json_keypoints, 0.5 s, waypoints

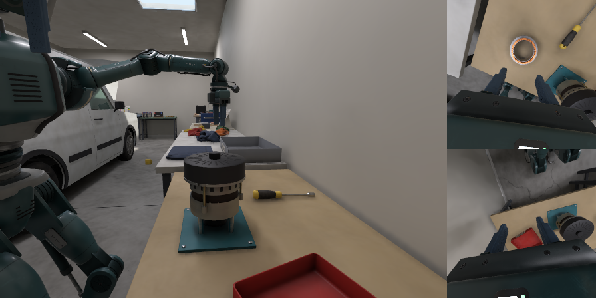R 342 -337 407, 0 0 -100, 0 100 0, 60. L 598 258 263, 0 0 -100, 34 -94 0, 60. Base. Camera 567 -622 327, 5 98 -19, 100 -5 0
{"right": {"points": [342.2, -337.0, 526.7, 342.4, -377.1, 406.6, 342.4, -296.8, 406.7]}, "left": {"points": [597.8, 258.1, 382.8, 611.8, 220.1, 262.9, 584.2, 295.7, 262.7]}, "base": [0.0, 0.0, 0.000]}

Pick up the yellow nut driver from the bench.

{"right": {"points": [342.4, -337.3, 526.6, 342.4, -377.5, 406.6, 342.4, -297.2, 406.6]}, "left": {"points": [597.7, 257.6, 383.0, 611.7, 219.7, 263.1, 584.2, 295.2, 262.9]}, "base": [118.1, 39.5, -0.226]}
